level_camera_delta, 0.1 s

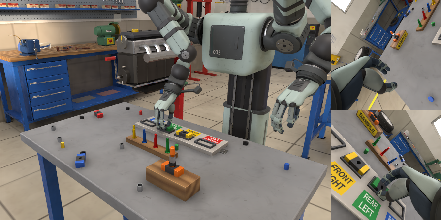R -1 377 892, 1 100 -2, -68 -1 -74, 20, tips 12 22 105, 20 54 105, 5 55 105, -9 37 47. L 288 257 602, 0 100 1, 84 -1 55, 34, tips 13 -16 104, 20 -62 105, 5 -63 105, -9 -34 55. Base. Camera 411, 0 34 94, 100 0 0

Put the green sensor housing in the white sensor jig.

R500500501500500500499t500499500i500501500m500501500r500500500 L500500500500500500501t500501500i500500500m500500500r501501500 B500500500
